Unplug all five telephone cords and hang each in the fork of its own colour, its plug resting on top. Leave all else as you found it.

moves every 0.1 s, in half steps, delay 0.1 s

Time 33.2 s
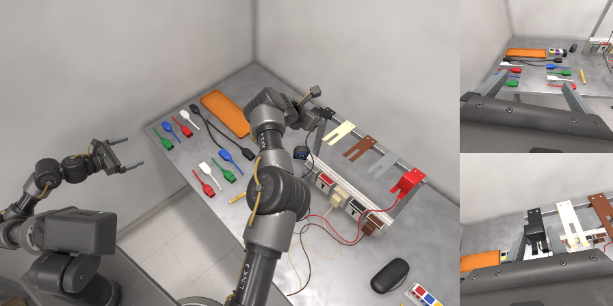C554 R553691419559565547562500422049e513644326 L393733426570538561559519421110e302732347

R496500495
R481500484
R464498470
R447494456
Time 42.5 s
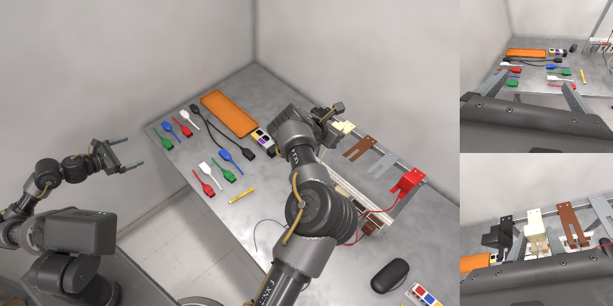C554 R566691404560564548562500422046e530636311 L393733426570538561559519421110e302732347

R497500497
R486500486
R470498473
R450496459
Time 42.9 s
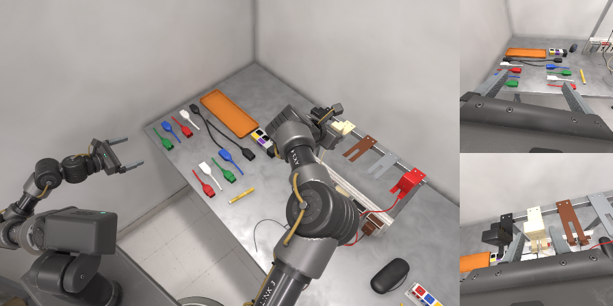C554 R564691402560564548562500422050e531635310 L393733426570538561559519421110e302732347

R438498448e497464474
R440508438
R454524429
R488550429
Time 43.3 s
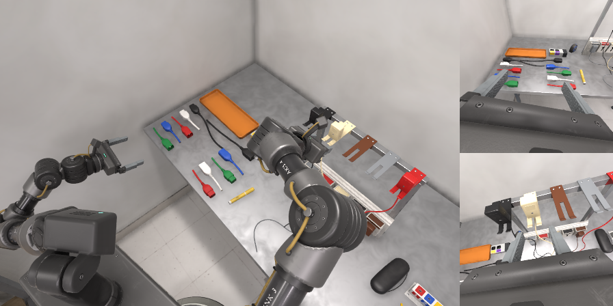C554 R552692391560564548563500422050e531629305 L393733426570538561559519421110e302732347

R520572434
R543584436497500503500
R546584440
R545584439e554538471
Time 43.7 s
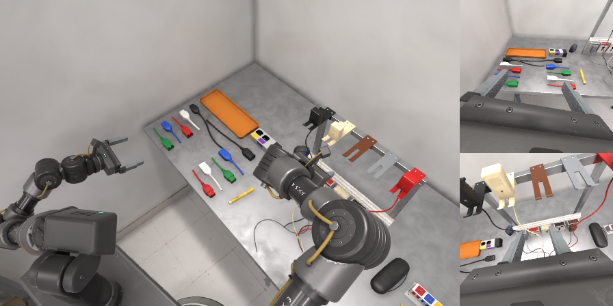C554 R556706377559565548563500422050e540632299 L393733426570538561559519421110e302732347

R542582441
R542582441498500501500
R544584440
R546584440e559566458
